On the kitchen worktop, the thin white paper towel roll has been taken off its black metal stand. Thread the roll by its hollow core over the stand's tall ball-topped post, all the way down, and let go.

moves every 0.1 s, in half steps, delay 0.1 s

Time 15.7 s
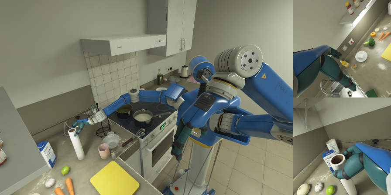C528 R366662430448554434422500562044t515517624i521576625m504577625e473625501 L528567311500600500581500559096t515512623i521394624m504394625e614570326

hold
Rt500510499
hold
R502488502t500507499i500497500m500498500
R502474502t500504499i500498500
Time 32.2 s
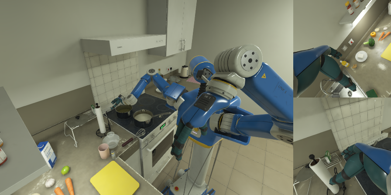C528 R421651503417555487484500599087t515496625i522598625m504598626e512596544 L528567311500600500581500559096t515512623i521394624m504394625e613570326

done
